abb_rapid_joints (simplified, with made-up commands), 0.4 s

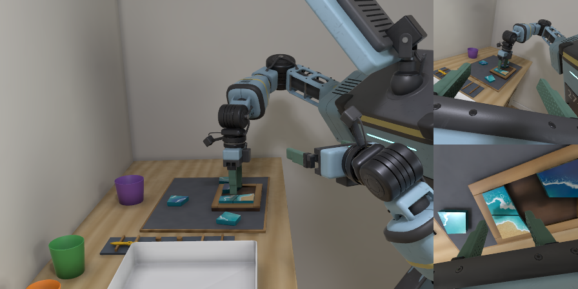R joints -1 111 25 123 -79 69 75, 417 -375 69, 3 5 -100, -56 -83 -6, 63. L joints 71 32 -9 122 -67 71 -27, 432 111 299, 0 -100 -7, -100 0 -2, 110. Torso joints 337. Base. Camera 930 927 567, -32 -91 -25, -94 35 -5
T_ROB_R: MoveAbsJ [-1.0,111.2,24.6,122.8,-79.1,69.1,75.0], v10, fine, tool0;
T_ROB_R: g_MoveTo 62.9;
T_ROB_L: MoveAbsJ [71.1,32.5,-8.7,121.6,-66.8,70.7,-27.0], v10, fine, tool0;
T_ROB_L: g_MoveTo 110.0;
Set_torso [337.1];
Set_base [0.0,0.0,0.0];

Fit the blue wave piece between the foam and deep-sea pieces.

T_ROB_R: MoveAbsJ [-3.3,110.1,26.2,115.6,-76.4,66.8,84.6], v100, fine, tool0;
T_ROB_L: MoveAbsJ [70.9,32.4,-8.7,121.6,-66.8,70.7,-27.2], v10, fine, tool0;
Set_torso [338.2];
Set_base [-0.2,0.2,0.0];
